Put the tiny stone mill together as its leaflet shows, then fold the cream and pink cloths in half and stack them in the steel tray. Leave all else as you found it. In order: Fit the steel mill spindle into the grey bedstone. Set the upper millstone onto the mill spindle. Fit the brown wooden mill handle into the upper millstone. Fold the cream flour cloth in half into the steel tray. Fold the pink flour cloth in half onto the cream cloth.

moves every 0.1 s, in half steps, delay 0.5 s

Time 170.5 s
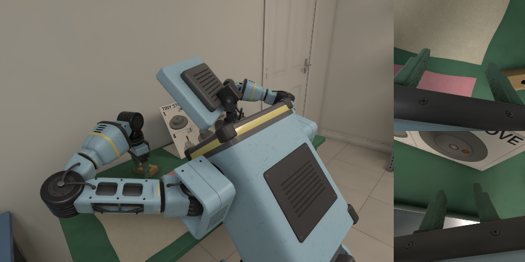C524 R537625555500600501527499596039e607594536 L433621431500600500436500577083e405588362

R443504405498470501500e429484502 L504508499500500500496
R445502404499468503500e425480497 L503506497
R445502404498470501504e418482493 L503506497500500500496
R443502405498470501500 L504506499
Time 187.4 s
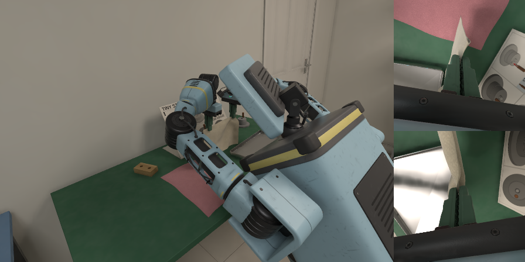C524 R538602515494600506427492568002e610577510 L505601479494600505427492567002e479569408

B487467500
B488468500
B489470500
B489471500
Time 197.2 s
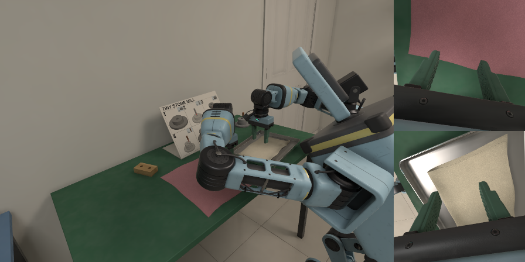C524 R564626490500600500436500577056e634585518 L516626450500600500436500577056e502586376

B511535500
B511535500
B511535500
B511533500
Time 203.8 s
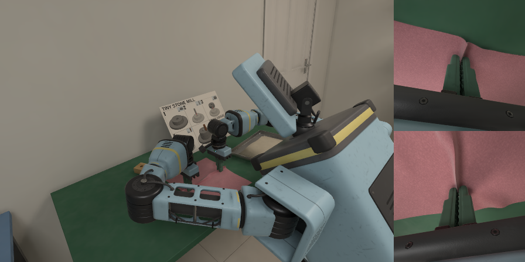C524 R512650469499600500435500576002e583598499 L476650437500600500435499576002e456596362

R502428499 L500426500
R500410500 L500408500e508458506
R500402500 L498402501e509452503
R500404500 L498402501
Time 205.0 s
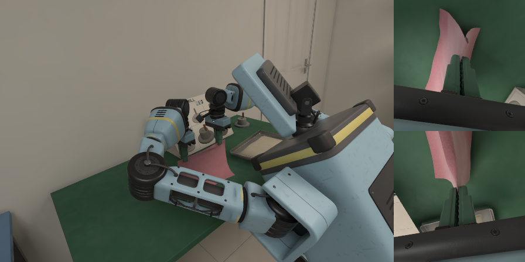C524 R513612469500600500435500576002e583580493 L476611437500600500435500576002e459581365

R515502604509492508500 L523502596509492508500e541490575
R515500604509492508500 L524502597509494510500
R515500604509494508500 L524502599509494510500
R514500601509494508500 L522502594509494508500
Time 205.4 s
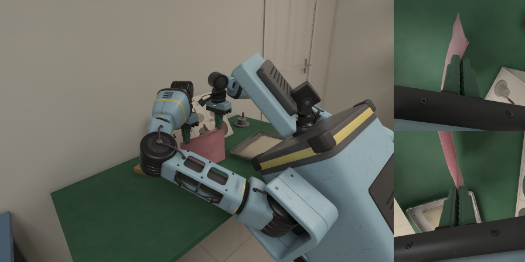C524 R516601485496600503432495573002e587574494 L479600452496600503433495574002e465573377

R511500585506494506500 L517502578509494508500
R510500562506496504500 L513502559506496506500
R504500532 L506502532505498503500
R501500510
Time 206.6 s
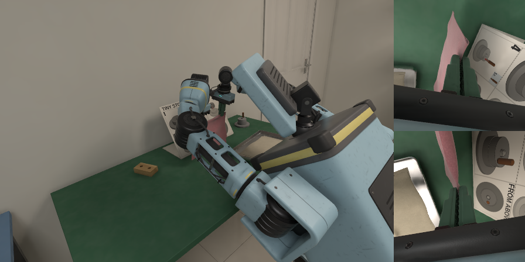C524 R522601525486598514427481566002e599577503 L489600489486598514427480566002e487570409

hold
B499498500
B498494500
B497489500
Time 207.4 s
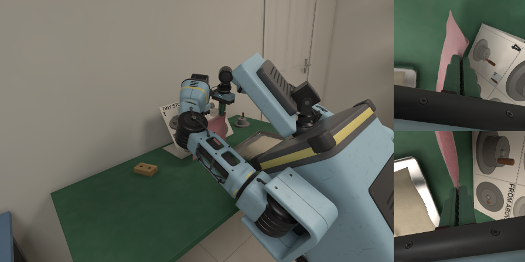C524 R523601525486598514427481566002e599577503 L489600489486598514427480566002e487570409

B492468500
B492466500
B491465500
B491464500
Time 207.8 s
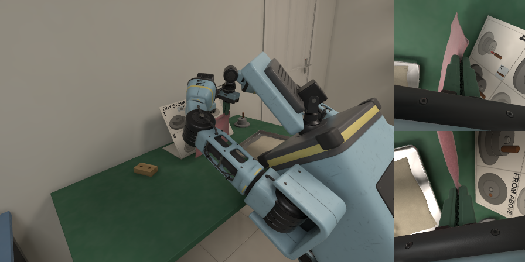C524 R530601528486598514427481566002e606577506 L496600492486598514427480566002e494570412

B491464501
B491465501
B491466500
B492469500
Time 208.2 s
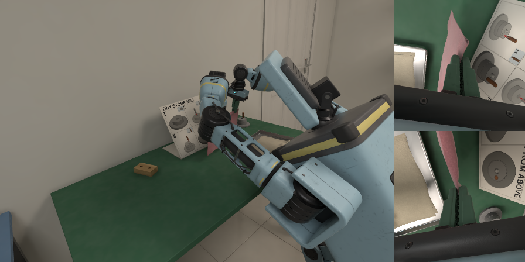C524 R543601535486598514427481566002e618577513 L510600499486598514427480566002e506570418

B493472500
B494476500
B495479500
B496484500
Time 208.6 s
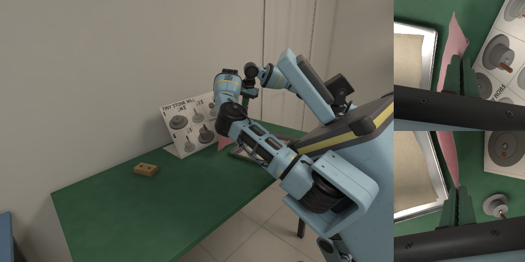C524 R558601542486598513427481566002e633577520 L524600506486598514427480566002e521570425

B497489500
B499494500
hold
hold
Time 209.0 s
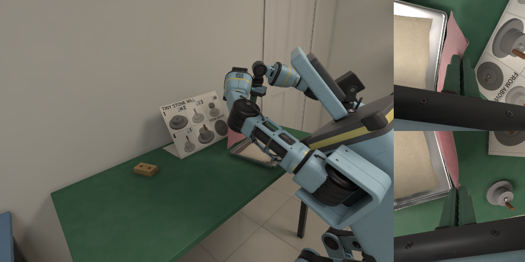C524 R569601547486598513427481566002e645577525 L535600511486598513427480566002e533570431

hold
hold
hold
hold
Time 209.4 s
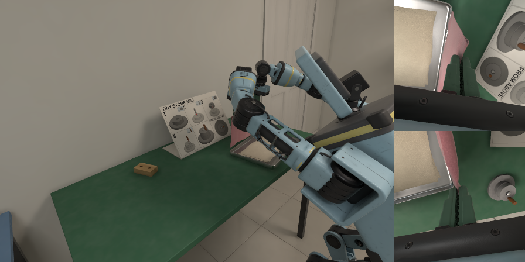C524 R573601549486598513427481566002e650577528 L539600513486598514427480566002e538570433

hold
hold
hold
hold
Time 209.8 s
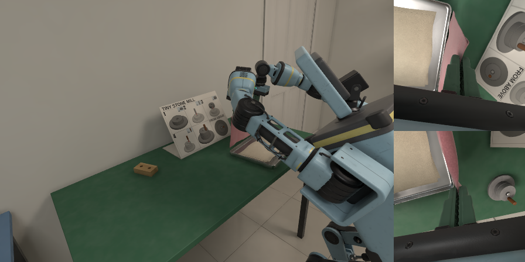C524 R572601549486598513427481566002e649577528 L539600513486598514427480566002e537570433

hold
hold
hold
hold
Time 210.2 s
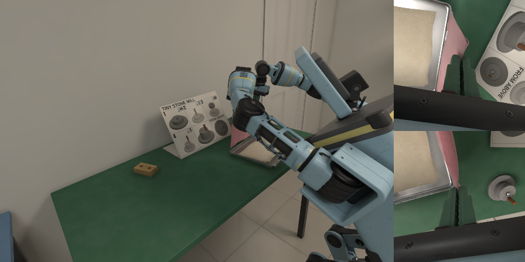C524 R572601549486598513427481566002e649577528 L539600513486598514427480566002e538570433

hold
hold
hold
hold
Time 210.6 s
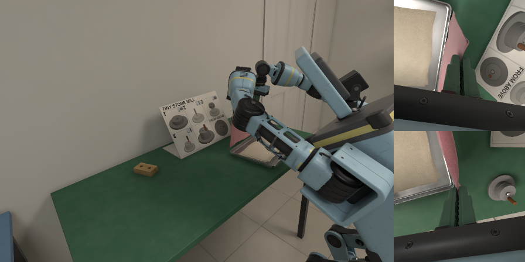C524 R572601549486598513427481566002e649577528 L539600513486598514427480566002e538570433

R496512506 L497514505
R493526511501500502500 L497528509501500502500
R505540503 L507540502
R522542489501500504500 L523544488
R539538470 L540538468
R549530458501500502500 L551530456503500501500e470498468
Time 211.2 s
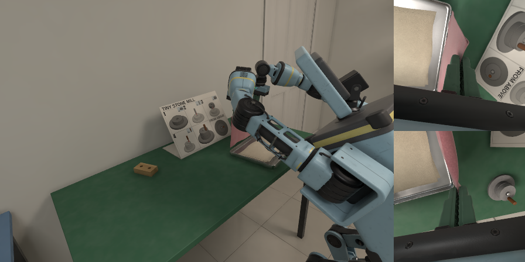C524 R572601549486598513427481566002e649577528 L539600513486598514427480566002e538570433

R554530453501500502500 L553530451
R554534453501500502500e559514520 L553534451501500502500
R551542458503500503500 L549542457503500503500
R546548460504500505500 L546550460506500504500
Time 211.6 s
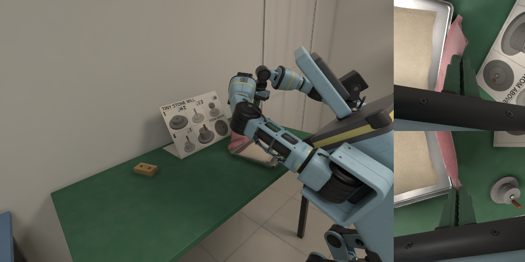C524 R574609549485598514428479566002e654582532 L541608513485598514428479566002e535574432

R542554461504500507500 L544552460506500506500
R542554463506500506500 L541554463504500507500
R541552465506500506500 L539554466504500507500e496508499
R536550469507498508500 L536550467506500506500e501502502
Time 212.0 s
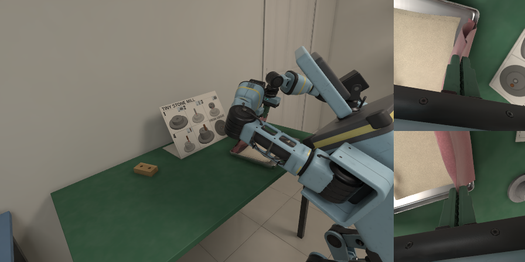C524 R585616539482597516428476565002e667586537 L552615503483597516428477565002e529574426

R533548472507500508500 L532546470507500508500
R529544474507500508500 L531544473507500508500
R528542476506500506500 L529544474506500506500
R528542476504500507500 L525540475506500506500
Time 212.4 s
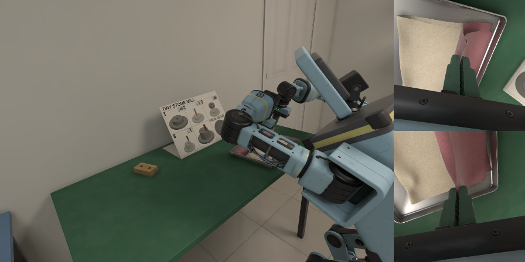C524 R594628531478595521430470564002e678592540 L562627494478595520429470564002e525577424

R523534480504500507500 L520534479504500507500
R516524486504500505500 L516526484504500505500
R508514493 L510514492
R503506497 L503504497
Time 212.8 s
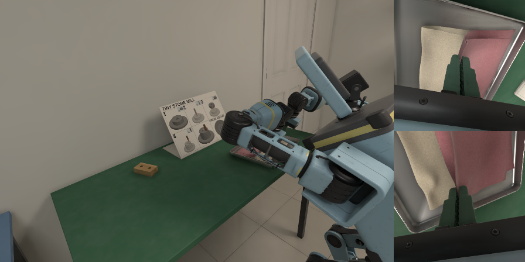C524 R602638524472592526432462562002e686598541 L569637488472593525431462562002e526579425

hold
hold
R501498502502500499510 L500500500500500500510
R501498502502500499507 L500500500500500500507
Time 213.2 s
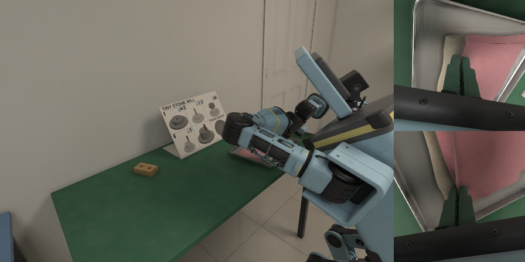C524 R607645520467590529434456561002e691602541 L574645483468590529433457560002e527581428

hold
hold
R499500498500500500515 L500498500501500502515
hold
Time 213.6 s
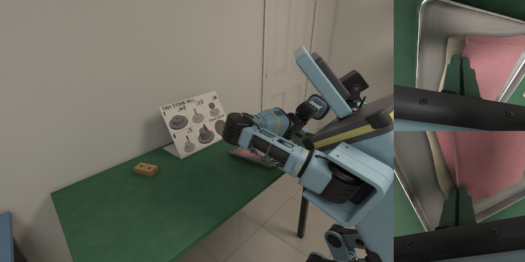C524 R607646519468590529434456561004e691602541 L574645483468590529433457560003e527581428

R502494499 L501494497
R510472492e508478499 L510472491
R517448488497500499516e509466497 L516448484497500499516
R517434494493500492500e505460496 L510434484492500490500
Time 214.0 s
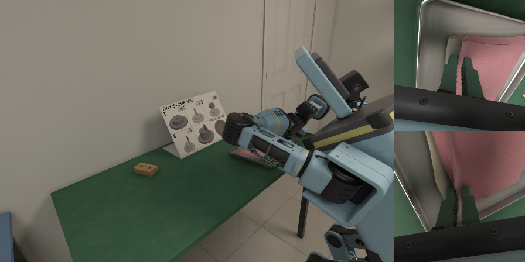C524 R607646520468590530433456560008e691602541 L574645483468590529433456560008e527581428

R513434506486500482522 L496432489486500482522
R503442516479500475500 L482442496480500477500
R497450524477500474526 L473452501477500474526
R496454527477500474500 L472456503475500475500
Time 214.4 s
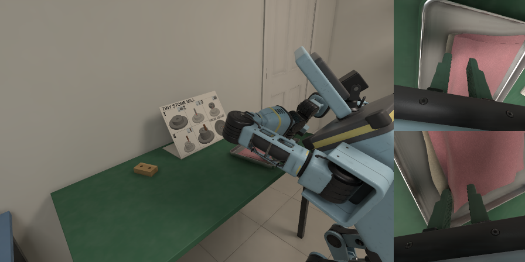C524 R608642518468590530433456560030e692600541 L576641482467590529433456560030e528580428

R496456527477500474516 L473456502477500476516
R499464521482500478500e475470494 L479462501482500478500
R499472517487500485500e482464491 L483472499486500484500e498498494
R499484509493500492500e490480495 L491486499491500492500
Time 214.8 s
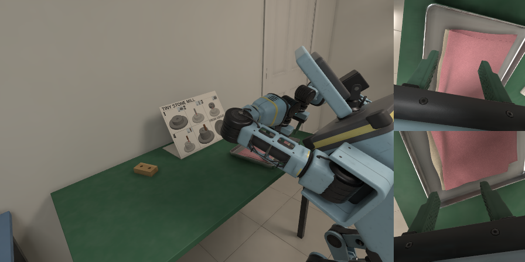C524 R611628520481596518428474565066e691592540 L574627479480596518429473565066e525575422

Re493494498
L501500502
hold
hold
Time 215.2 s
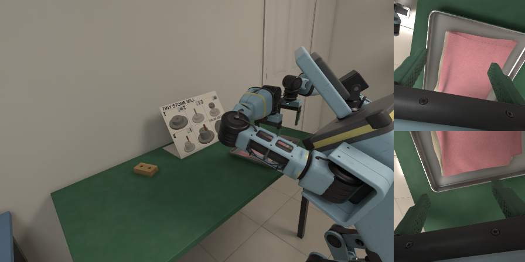C524 R610619525497600502426497567090e684587540 L569619479498600502426497567090e522577419

hold
hold
hold
hold
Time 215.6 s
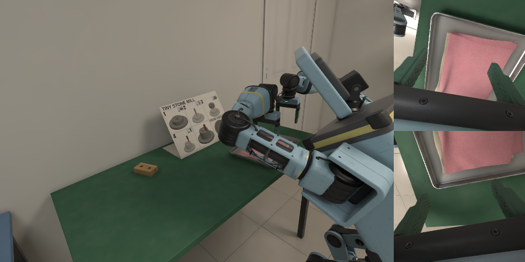C524 R610618526500600500426500567090e682584539 L568617480500600500426500567090e523576419

hold
hold
hold
hold
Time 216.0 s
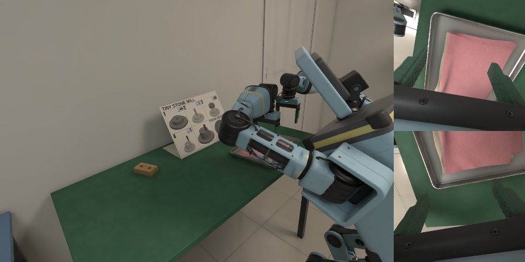C524 R610618526500600500426500567090e683584539 L568617480500600500426500567090e523576419

hold
hold
hold
hold
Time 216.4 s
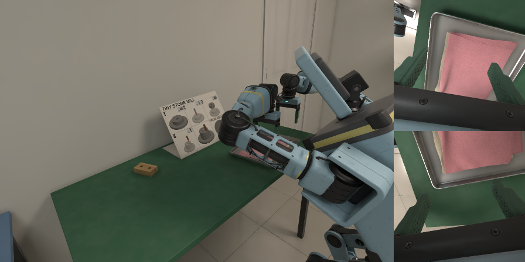C524 R610618526500600500426500567090e683584539 L568617479500600500426500567090e523576419

done
